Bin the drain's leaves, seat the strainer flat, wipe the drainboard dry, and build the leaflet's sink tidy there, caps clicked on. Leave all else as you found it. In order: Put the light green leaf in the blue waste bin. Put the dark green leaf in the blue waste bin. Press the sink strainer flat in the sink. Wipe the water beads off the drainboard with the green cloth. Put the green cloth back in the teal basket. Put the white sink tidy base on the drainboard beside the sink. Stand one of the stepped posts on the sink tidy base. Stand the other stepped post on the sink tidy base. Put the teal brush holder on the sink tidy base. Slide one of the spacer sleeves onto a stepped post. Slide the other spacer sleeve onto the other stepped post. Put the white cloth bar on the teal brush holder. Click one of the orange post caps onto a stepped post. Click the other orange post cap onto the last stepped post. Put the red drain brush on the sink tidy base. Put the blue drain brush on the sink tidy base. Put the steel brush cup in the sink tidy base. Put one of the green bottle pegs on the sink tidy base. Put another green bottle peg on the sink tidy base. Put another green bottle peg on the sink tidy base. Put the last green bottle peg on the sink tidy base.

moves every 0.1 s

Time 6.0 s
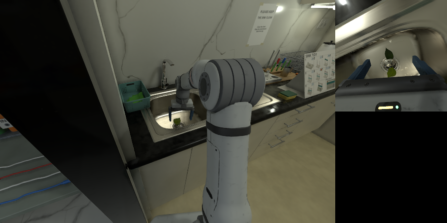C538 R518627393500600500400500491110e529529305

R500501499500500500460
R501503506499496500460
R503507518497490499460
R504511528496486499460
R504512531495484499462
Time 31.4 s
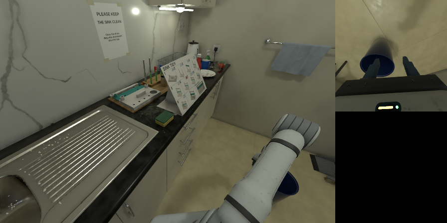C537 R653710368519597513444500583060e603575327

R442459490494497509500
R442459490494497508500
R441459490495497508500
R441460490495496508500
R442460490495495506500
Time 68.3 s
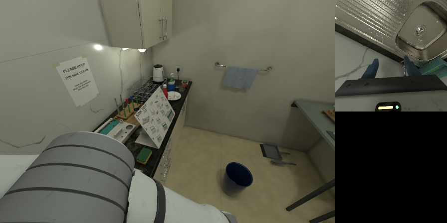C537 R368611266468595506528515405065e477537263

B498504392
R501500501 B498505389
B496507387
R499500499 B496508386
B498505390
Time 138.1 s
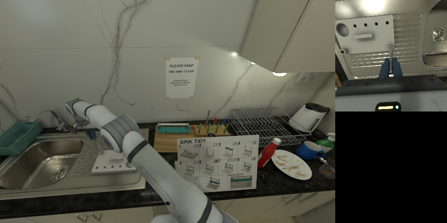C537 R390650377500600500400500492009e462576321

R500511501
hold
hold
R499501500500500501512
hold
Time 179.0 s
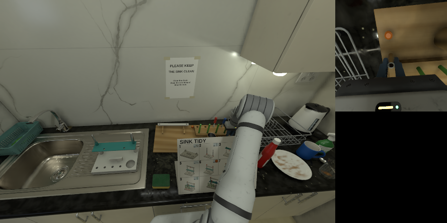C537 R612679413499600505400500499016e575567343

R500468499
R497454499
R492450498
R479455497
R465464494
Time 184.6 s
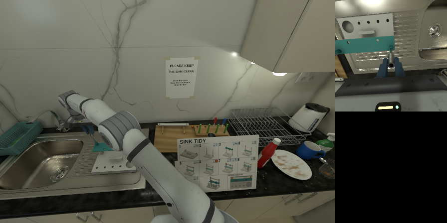C537 R390637378500600507400500492016e464570318

R500529501
R501527501
R501524500
R500515500
hold
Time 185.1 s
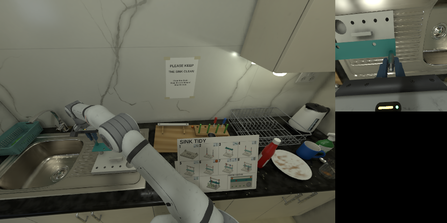C537 R390650378500600507400500492016e463573319

hold
hold
R500501500500500500512
hold
hold
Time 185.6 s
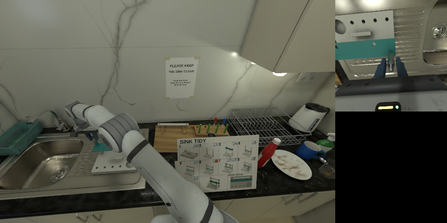C537 R390651378500600507400500492028e463573319

hold
hold
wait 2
R500486499
R501473499500500500512
R506463500
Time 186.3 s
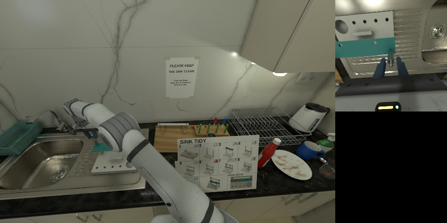C537 R390645378500600507400500492028e464571319

R514461501499500500500
R528469502497500500500
R540481503496500500500
R546490504496500499500
R545495503497500499500
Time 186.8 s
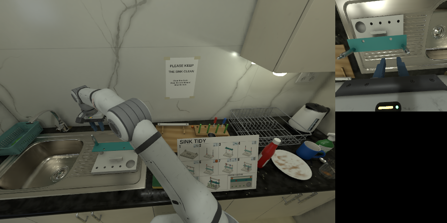C537 R406631379500600502400500492032e475556318

R537498502
R527499502499500500500
R514500502
R504500501
hold
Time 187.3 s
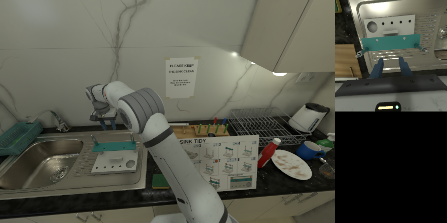C537 R418631380500600500400500492040e483549317

hold
R502487501500499500500
R506478504500498500500
R519488511501492499500
R532506520501485499500
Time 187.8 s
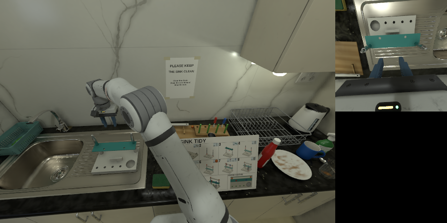C537 R422626383500600501401501486040e485548317

R539516526501482499500
R542518527501482499500
R542519526502482498500
R542519526502481498500
R542519526501481498500
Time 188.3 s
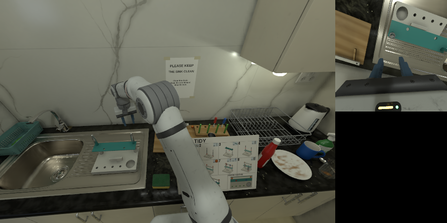C537 R443635397502600503412503454040e494547323

R542519527501481499500
R542519527502482499500
R542519527502482498500
R541519526502481498500
R541519527501481499500
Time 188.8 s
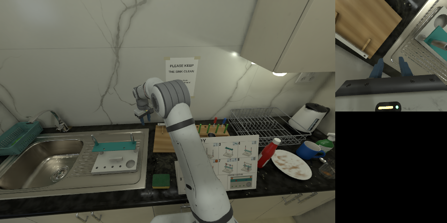C537 R466646411502600506433506426040e502549331

R542519527501482499500
R542519527502482498500
R542519526502481498500
R541519526502481499500
R542519527502481499500
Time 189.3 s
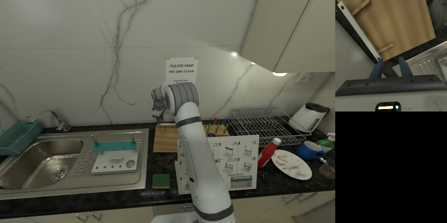C537 R488657426501600509463509408040e512556341

R541518527502481498500
R540518526501482498500
R539519525501482499500
R537518523502485499500
R534516521502489499500
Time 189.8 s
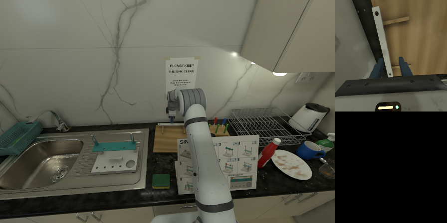C537 R509667440500599512495512401040e521566351

R528514518501494499500
R523512514
R513507508
hold
hold
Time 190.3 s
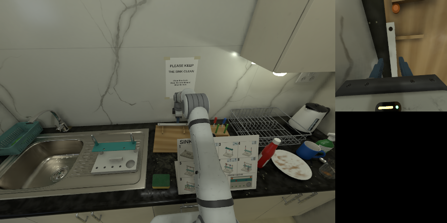C537 R519672446500599512500512401040e526573355

hold
R491508500
R481516500500499500500
R479521500
R483520500
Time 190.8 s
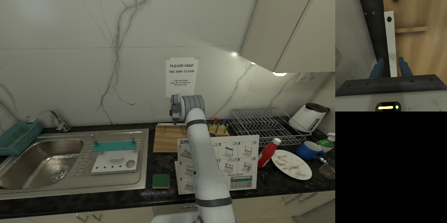C537 R513677446500599512501512401040e523576357

R491519499
R497517500
R499511500
R500503500
hold
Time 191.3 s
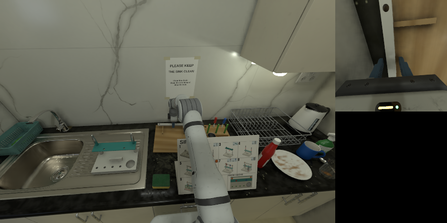C537 R510685446500599512501512401040e521580358

R500499499500500500460
hold
hold
hold
hold
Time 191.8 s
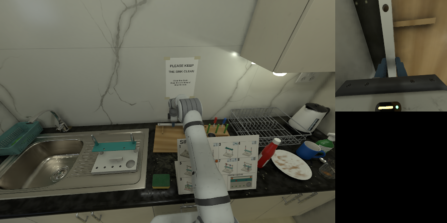C537 R510684446500599512501512401022e521580358

hold
hold
hold
R496488497
R490477493
R477473483
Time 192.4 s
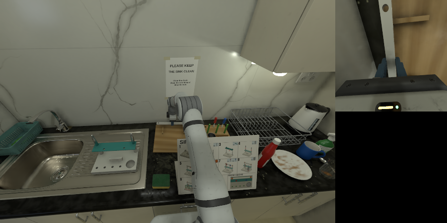C537 R507678444500599513501513401021e521576356

R466478475500499500500
R460480472
R460480472500499500500
R460479471
R460480471500499500500
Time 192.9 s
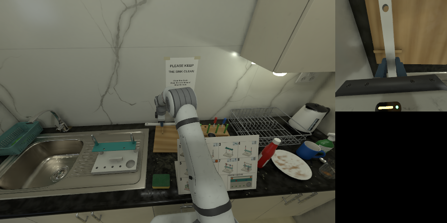C537 R486667429500599513503513401021e511562346

R460480471
R460480472500499501500
R461480472
R461480471500499500500
R460480471
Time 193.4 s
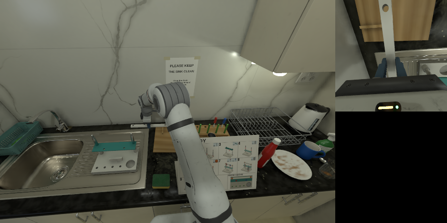C537 R465657413500599514504514401021e502552334

R460480472499499500500
R460480472
R460480472500499501500
R460480471
R460480472500499500500
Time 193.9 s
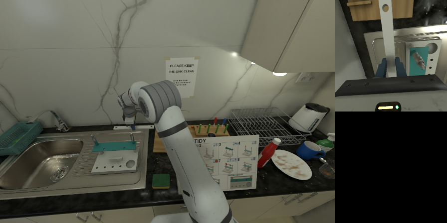C537 R443646398499599514506514401021e494547323

R460480472500498500500
R460481472
R461482472
R462484473
R468491477500499500500
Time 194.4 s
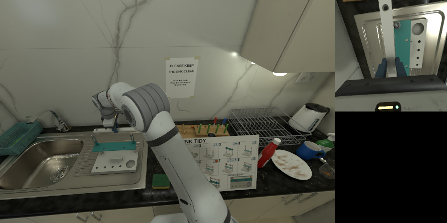C537 R422637383499599514507514401021e486545315

R476496482
R487499490
hold
hold
hold
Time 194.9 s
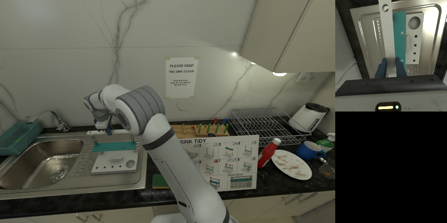C537 R418637379499599514508514401021e483546312

R500506501498500501500
R500512501497500501500
R500514501
R500512500499500500500
R501513499
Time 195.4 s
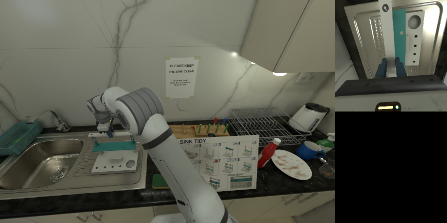C537 R418642380498599511508511401021e482548315

R501514500
R500510501
hold
hold
R500504500
R500504500500500500512
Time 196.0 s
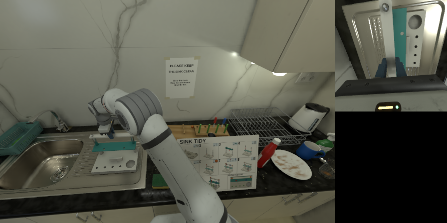C537 R418645380498599511508511401021e481549316

R500502500
R500500500
hold
hold
hold
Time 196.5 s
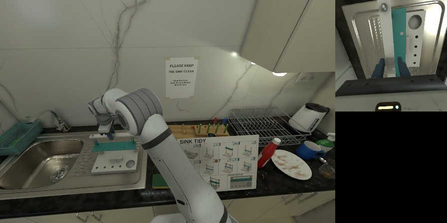C537 R418645380498599511508511401033e482549315

hold
hold
hold
R500484500
R503469501
R517467507500501500500
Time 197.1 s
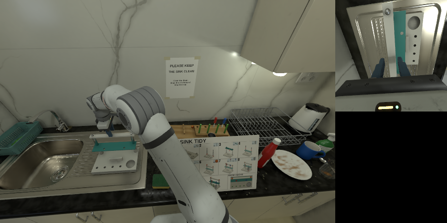C537 R419637380498599511508511401033e483547314

R533476515499502500500
R544492521498502500500
R549505523498503500500
R550511523499503499500
R550512524499503499500
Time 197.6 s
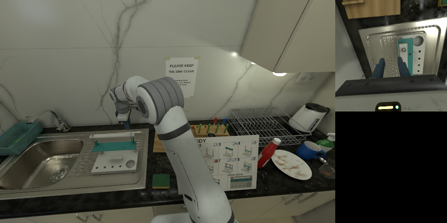C537 R443636392499600509503509400033e495542317

R550512524499503500500
R550512524499503500500
R550512523499503500500
R550512523499503499500
R551512523499503499500
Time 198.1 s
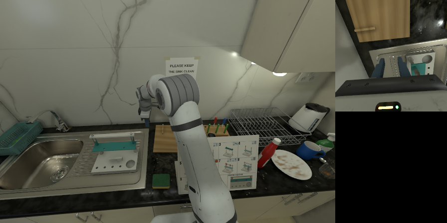C537 R470643405499600506497506400033e506542325

R551512523499502500500
R550512523499502500500
R550511524499503499500
R550511524499503499500
R550511524499503500500
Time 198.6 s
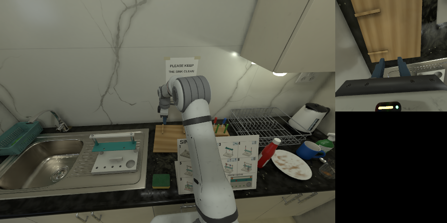C537 R497649418499600504493504400033e516547334

R550512523499503500500
R550512523499503499500
R550512523499503499500
R550511524499503500500
R550511524499503500500
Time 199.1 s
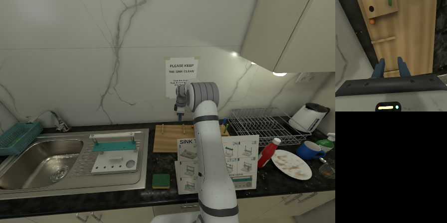C537 R524655431499600501487501401033e528556345

R550513523499503499500
R549516523500503499500
R545519521500502500500
R535521516
R524520511
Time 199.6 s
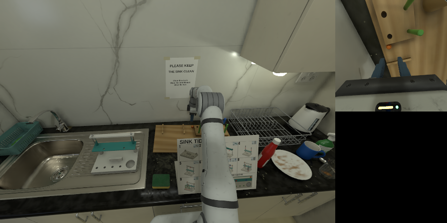C537 R547665441500600500484500401033e540571354

R512512506
hold
hold
hold
R500512499
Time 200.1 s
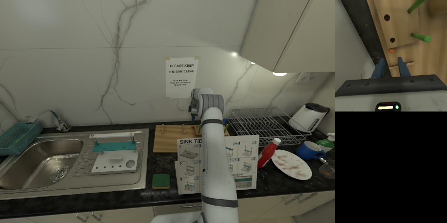C537 R549668443500600500484500401033e542574356

R501525498
R501534499
R501535500
R500530500
R500521500
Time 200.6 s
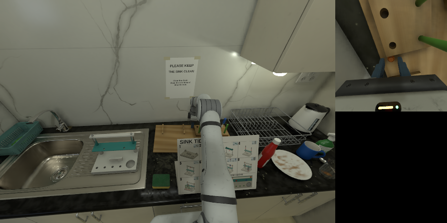C537 R549684442500600500484500401033e542581359

R500510500
R500503500
hold
R500500499500500500467
hold
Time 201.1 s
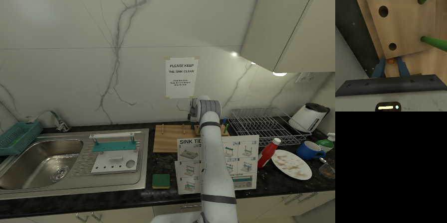C537 R549686442500600500484500401027e542583360

hold
hold
hold
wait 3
R500484500
R500467500
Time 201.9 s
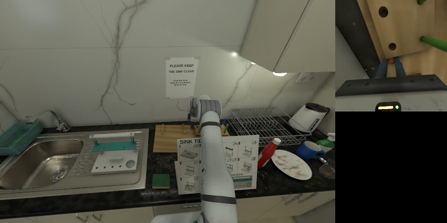C537 R549684442500600500484500401019e542582359

R497453498
R492450496500501500500
R479455492499505500500
R465465486499509500500
R455476482500512500500
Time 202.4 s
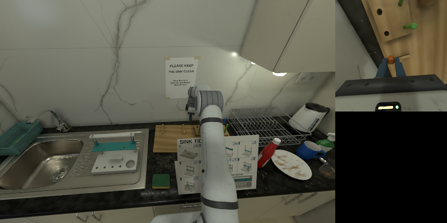C537 R541661439500600500477500403019e537567352

R451485480500513500500
R449490480500513500500
R448491480500512501500
R448490480500512501500
R449489479500513500500
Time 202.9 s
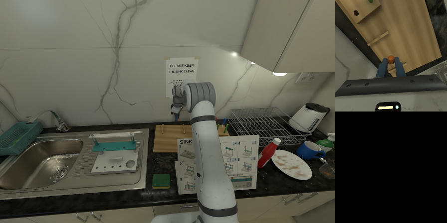C537 R514654428500600501454501411019e524555344

R449490480499513500500
R449490480499512501500
R449490480500512501500
R449490480500513500500
R449490479500513500500
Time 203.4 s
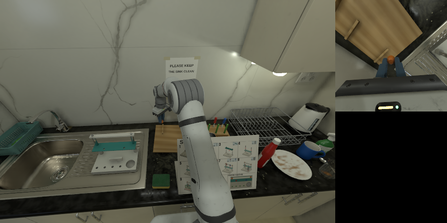C537 R486649417501600501434501425019e512550336

R449490480500513501500
R449490480500512501500
R449490480500512501500
R449491480500513500500
R449490480500513500500
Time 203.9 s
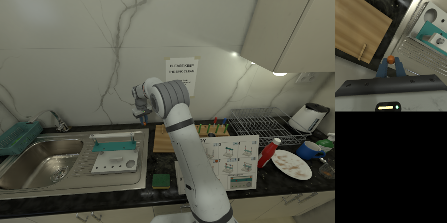C537 R458644406501600501418501442019e500549330

R449490479500512501500
R449490480500512501500
R449490480500513500500
R449490480500513500500
R449491480500512501500
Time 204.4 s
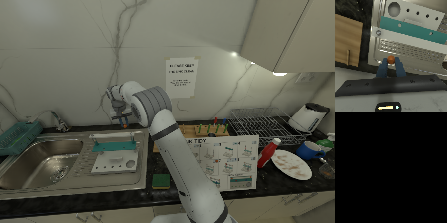C537 R431638395501600501407501463019e487553325

R449490480500512501500
R449490479500513501500
R448491479500513501500
R449492480500512500500
R451493481500510500500
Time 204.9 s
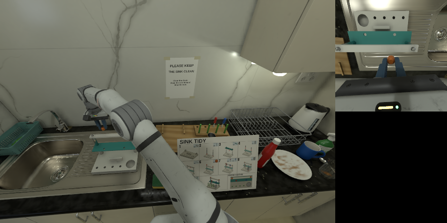C537 R403633384501600501401501486019e472563322

R459495484500506501500
R470498488
R484499494
R495500498500500500500
hold
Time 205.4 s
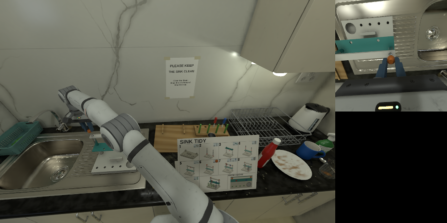C537 R390632378500600501400501492019e463574321

R501499500
hold
R500501500
R500509501
R500516502
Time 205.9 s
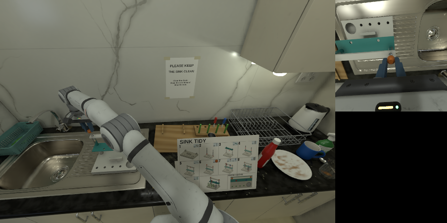C537 R390633378500600501400501492019e463574321

R500517502
R501513501
R501511501
R500511500
R500512500
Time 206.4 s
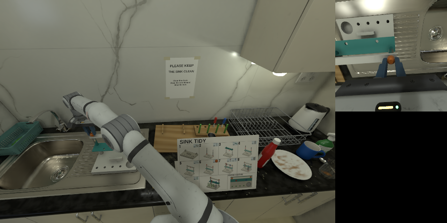C537 R390641379500600501400500492019e463575321

R500514500
R500515500499500499500
R500513501
R500509501
R499505501
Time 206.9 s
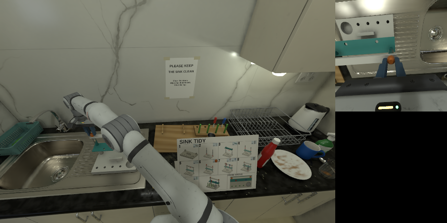C537 R390641379500600501400500492019e463576322

R499500501
R500496500
hold
hold
R500498500
